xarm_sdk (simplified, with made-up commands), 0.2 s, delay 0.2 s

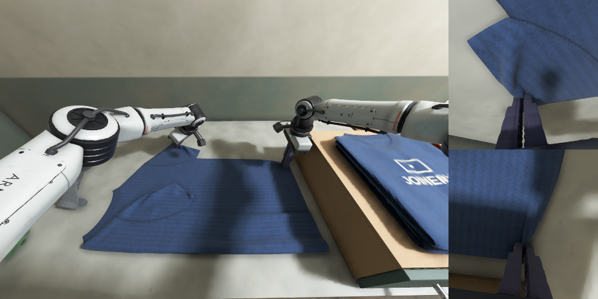R 576 -260 814, 1 0 -100, 100 0 1, 6. L 692 228 819, 33 49 -81, -83 56 0, 4. Base. Head 0 43. Camera 152 0 1291, 73 0 -68, 0 -100 0
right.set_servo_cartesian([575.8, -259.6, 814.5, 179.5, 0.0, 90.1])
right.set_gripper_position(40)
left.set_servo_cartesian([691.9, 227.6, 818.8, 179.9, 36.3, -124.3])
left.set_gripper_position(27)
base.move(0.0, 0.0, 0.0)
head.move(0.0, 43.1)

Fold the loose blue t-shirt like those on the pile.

right.set_servo_cartesian([573.8, -259.6, 812.5, 179.9, 0.1, 90.0])
right.set_gripper_position(49)
left.set_servo_cartesian([688.7, 229.2, 821.9, 180.6, 35.4, -122.9])
left.set_gripper_position(13)
base.move(-0.1, 0.0, 0.0)
head.move(-0.2, 43.1)
